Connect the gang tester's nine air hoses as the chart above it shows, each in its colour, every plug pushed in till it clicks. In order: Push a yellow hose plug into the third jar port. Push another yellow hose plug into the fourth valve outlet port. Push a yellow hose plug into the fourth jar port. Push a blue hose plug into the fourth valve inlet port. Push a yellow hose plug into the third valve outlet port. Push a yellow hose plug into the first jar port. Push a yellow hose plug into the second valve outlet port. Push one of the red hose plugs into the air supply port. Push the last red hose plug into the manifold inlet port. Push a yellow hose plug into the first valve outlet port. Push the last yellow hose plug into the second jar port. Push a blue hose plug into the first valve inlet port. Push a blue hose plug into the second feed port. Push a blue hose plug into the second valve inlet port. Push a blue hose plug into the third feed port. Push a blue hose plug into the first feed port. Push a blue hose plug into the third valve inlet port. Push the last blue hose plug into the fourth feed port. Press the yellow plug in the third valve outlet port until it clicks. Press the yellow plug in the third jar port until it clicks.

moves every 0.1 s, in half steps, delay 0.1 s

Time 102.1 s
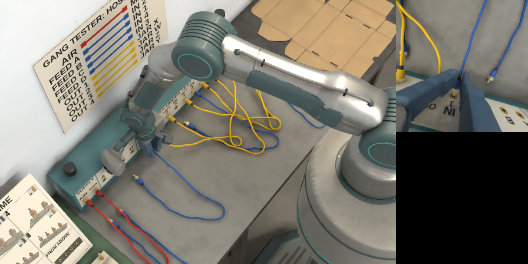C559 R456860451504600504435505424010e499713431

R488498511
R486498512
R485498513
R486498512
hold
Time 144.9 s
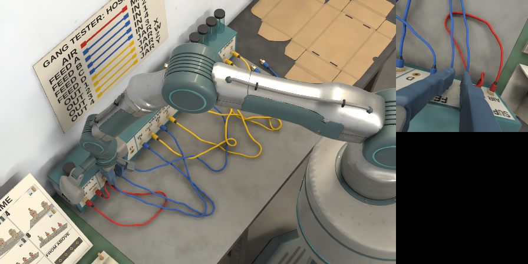C559 R434853428499600499435499424016e494715415

R584498574500504500500
R584500574499504498500
R582498575499504498500
R582498575500504500500
R582498575500504500500
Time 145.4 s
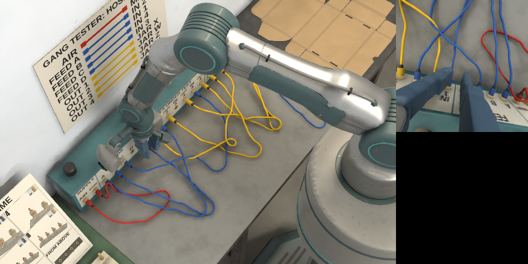C559 R458853451499600498432498427020e502705433

R582500575500504500500
R582500575498504501500
R582498575498504501500
R582496575500504500504
R584498574500504500500
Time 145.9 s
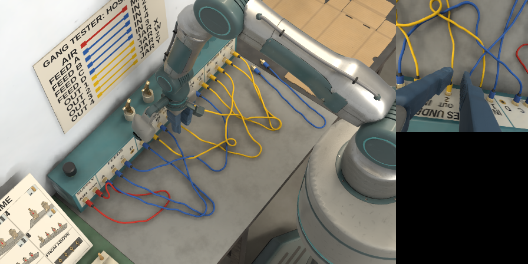C559 R478853469497600497430496429020e511702448

R583498572500504500500
R580498574500504500500
R580498574500504500500
R581500573
R583500572500504500500
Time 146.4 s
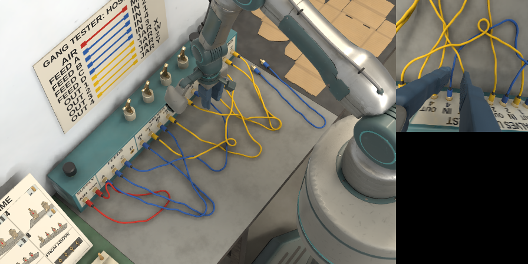C559 R500853490496600496427495432024e526700464

R581498573500504500500
R581498573500504500500
R580500571500504500500
R580500571500504500504
R580500571502504499500
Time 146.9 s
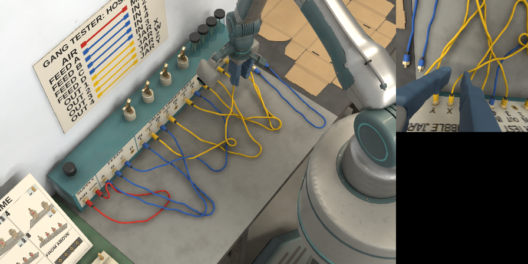C559 R522854510495600495425493434024e543702478

R576500567502504499500
R562498555
R546496540500502500500
R525496520
hold
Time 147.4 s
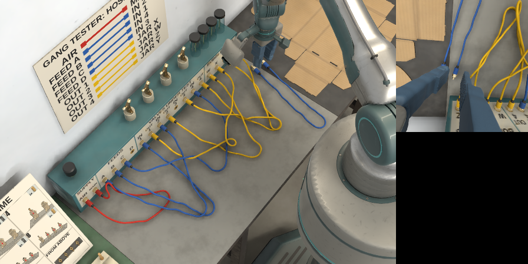C559 R539854526494600495424492436028e559705487

R501498497
R501498497502500499503
R501498497
R501500497500500500496
R498516497500502500500
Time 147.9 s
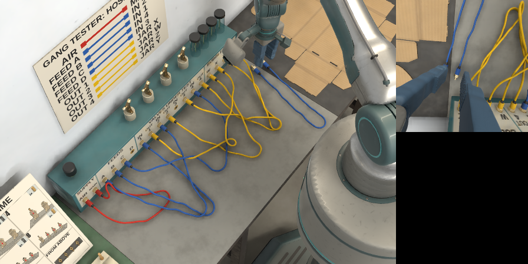C559 R539854526495600496423493436031e558705487

R497534495500502500489
R497550495500504500500
R498556497
R497548495
R498532497503502501500
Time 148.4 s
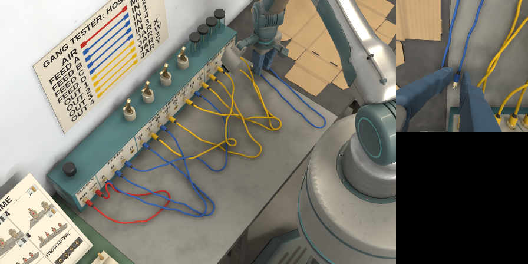C559 R539867526495600495422493438020e557717489

R498518497
R500510496500502500503
hold
R501502497
hold
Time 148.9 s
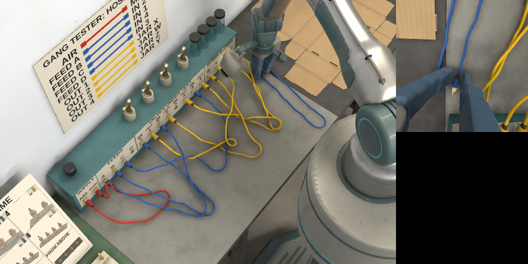C559 R538870525495600495421493439023e556720490

R501502497500500500496
hold
hold
R501502497491500512496
R501502497481500523500
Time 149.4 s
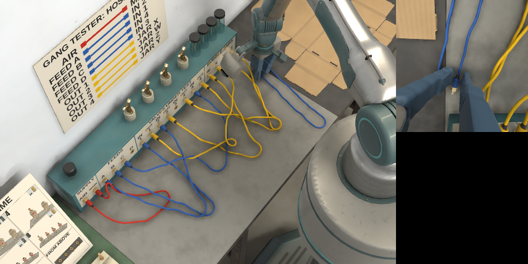C559 R538870525493600495421492439016e557720490

R501502497487500517500
hold
R501502497500500500485
hold
hold
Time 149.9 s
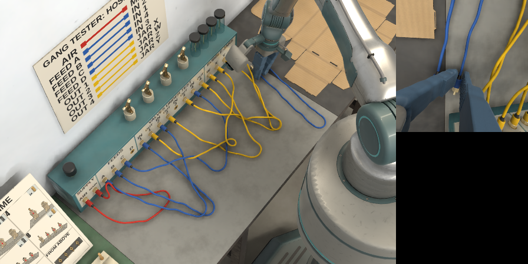C559 R538870525483598487423478440010e562722492

hold
hold
hold
R501476497
R500448496
R491418489
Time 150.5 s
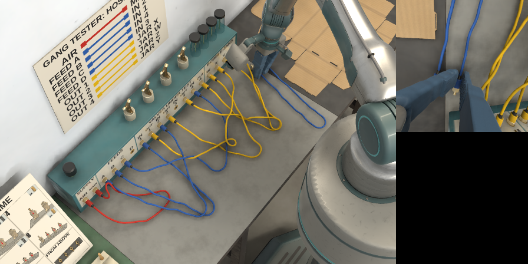C559 R538865526483598487423479440010e562717491

R480412477501498497500
R455434459503494494500
R433468440505492493500
R421488428507492492500
R421494428507490492500
